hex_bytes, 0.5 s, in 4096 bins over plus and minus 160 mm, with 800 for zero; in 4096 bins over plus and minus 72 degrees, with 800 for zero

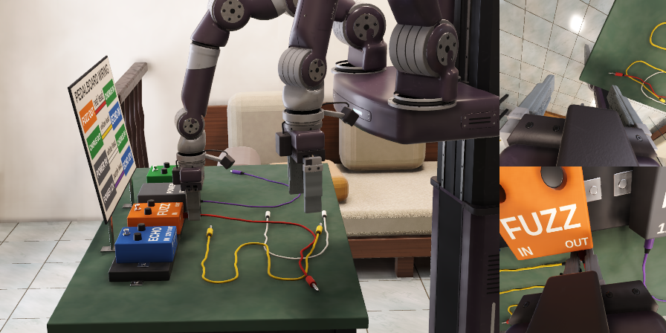R -153 657 1844, 0 100 0, 2 0 100, 12. L 80 454 1350, 0 100 0, -20 0 98, 94. Base. Camera 703, -1 28 96, 100 3 0

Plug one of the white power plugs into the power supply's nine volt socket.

8997FE7F2800800800FEB7E57F87FA7FD8048000007FB801800
